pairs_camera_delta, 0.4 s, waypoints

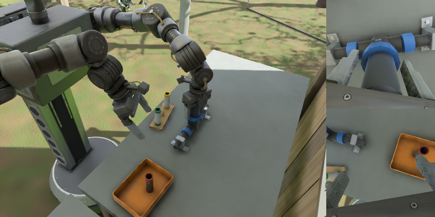R -61 43 714, 46 68 57, -12 68 -72, 110. L 131 20 925, -1 73 69, 83 -38 42, 69. Base. Camera 1602, 1 -73 -69

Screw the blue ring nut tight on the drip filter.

R: position x=+0 y=+0 z=+0 | L: position x=+0 y=+0 z=+0 rotation rx=+0.2 ry=-36.3 rz=-34.1 grip=-21 | base forward=+0 left=+0 turn_left=+0.0
